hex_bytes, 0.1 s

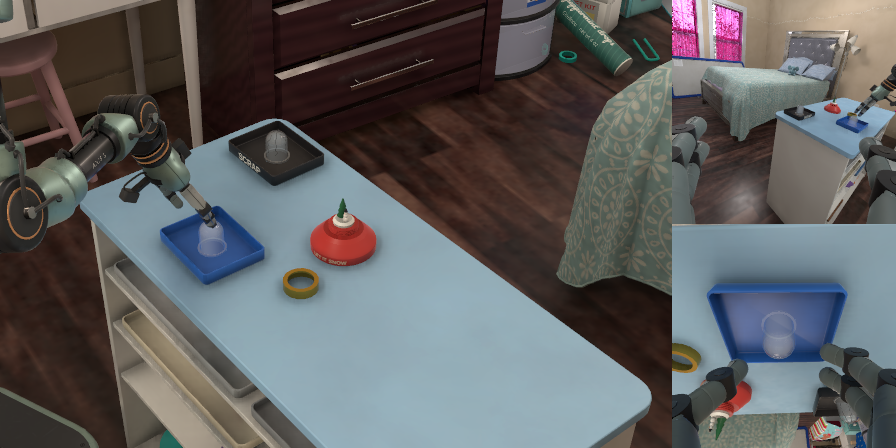R -221 1105 1450, 32 91 27, -64 0 77, 62, tips 0 -40 145, 12 39 146, -12 39 147. L -745 976 1930, 99 7 -13, -12 -9 -99, 126, tips 0 75 145, 12 -74 147, -12 -74 147. Base. Camera 1201, 0 62 79, 100 -1 0

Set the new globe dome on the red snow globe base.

80A7F78068037F780F80E800800800800800800800800800800800800800800800000800800800800800800800800800800800800
